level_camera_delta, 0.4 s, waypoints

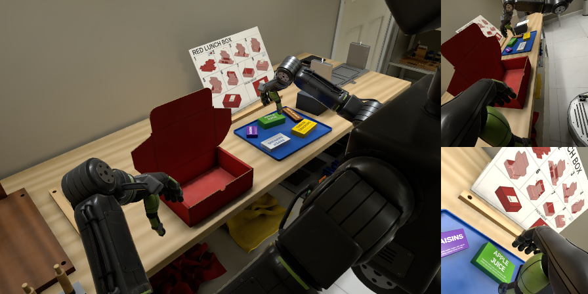R 182 596 1098, 20 97 13, -51 -1 86, 67, tips 15 6 124, 21 88 126, 4 88 125, -13 89 122, -27 90 109. L -124 521 492, 27 96 0, -28 8 -96, 75, tips 15 -1 124, 21 -92 125, 4 -91 125, -12 -92 122, -27 -93 108. Base. Camera 1482, -1 58 82, 100 3 0

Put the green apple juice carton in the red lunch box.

R501502509500507500501t500500500i500500500m500500500r500500500l500500500 L500500500500500500499t500499500i500500500m500500500r499500500l500500501 B500500500
